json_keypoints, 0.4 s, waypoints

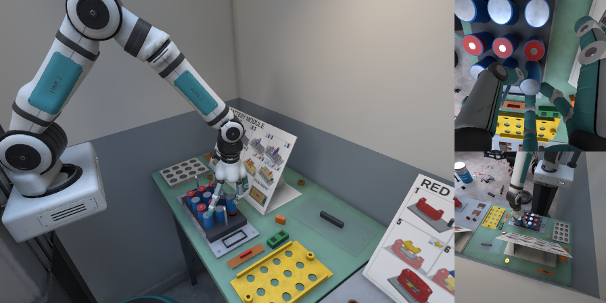R 517 -119 106, -8 5 -100, 66 -75 -9, 27, tips 0 -19 146, 89 -29 145, 12 18 146, -13 18 147, -99 -33 140. Base. Camera 234 -721 656, 38 78 -49, 87 -48 -10
{"arm": {"points": [526.6, -124.7, 225.6, 501.9, -101.7, 108.1, 532.9, -136.6, 104.1], "thumb": [0.0, -19.4, 146.1], "index": [89.4, -29.0, 144.7], "middle": [12.4, 18.3, 145.6], "ring": [-13.4, 18.3, 146.7], "little": [-99.5, -32.6, 140.3]}, "base": [0.0, 0.0, 0.000]}

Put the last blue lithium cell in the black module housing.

{"arm": {"points": [527.3, -125.0, 214.8, 507.0, -107.7, 96.7, 528.3, -131.7, 94.0], "thumb": [0.0, -3.0, 136.4], "index": [89.1, -28.9, 144.9], "middle": [3.8, 7.1, 138.6], "ring": [-4.1, 2.5, 137.6], "little": [-99.2, -32.2, 140.9]}}
